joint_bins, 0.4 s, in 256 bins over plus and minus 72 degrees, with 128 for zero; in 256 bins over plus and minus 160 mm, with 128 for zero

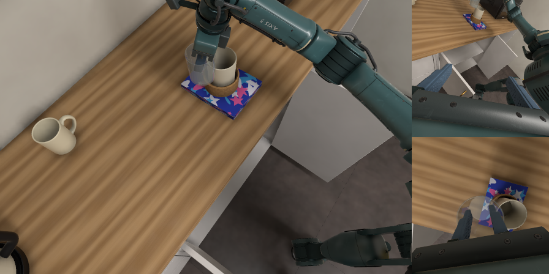R joints 79 69 -41 65 -115 108 4, 467 -608 1112, 24 -9 -97, -31 -95 1, 35. L joints 76 39 -41 92 -55 89 -27, 439 92 1197, -19 -84 -51, -97 9 21, 110. Torso joints 388. Camera 485 -162 1625, -1 -42 -91, -99 13 -5

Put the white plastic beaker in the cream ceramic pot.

127 139 130 121 130 127 112 93 128 128 128 128 128 128 128 255 128
